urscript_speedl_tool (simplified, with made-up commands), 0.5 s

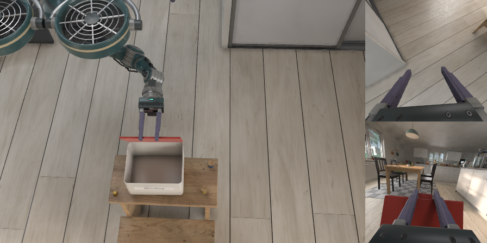R -152 1124 579, -3 0 -100, -100 -1 3, 40. L -79 1366 1470, 44 84 -31, -50 -5 -87, 80. Camera 1906, -3 87 49, 100 4 0

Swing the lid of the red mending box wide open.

right: speedl(in_tool([0.005, 0.001, -0.015, 0.00, 0.09, 0.00]), a=5)
right: rq_move(255)
left: speedl(in_tool([0.000, 0.000, 0.000, 0.00, 0.00, 0.00]), a=5)
left: rq_move(0)
